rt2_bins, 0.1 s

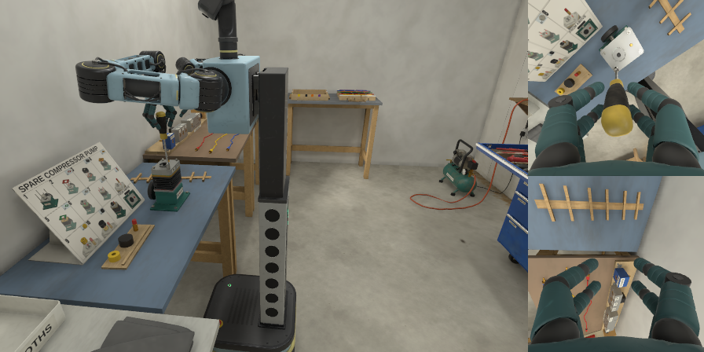R 404 -327 325, 36 -9 -93, 92 19 34, 46, tips 18 -31 131, 19 31 131, -19 31 131, -19 -31 131. L 315 27 360, -1 0 -100, -61 -79 0, 30, tips 19 23 131, 19 -23 131, -19 -23 131, -19 23 131. Base. Camera -204 1111 667, 11 -90 -42, -99 -12 0

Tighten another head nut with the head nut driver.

0 128 128 128 128 128 128 149 128 128 128 128 128 128 128 128 128 128 128 128 128 128 128 128 130 174 188 128 128 128 128 128 128 128 128 128 128 128 128 128 128 128
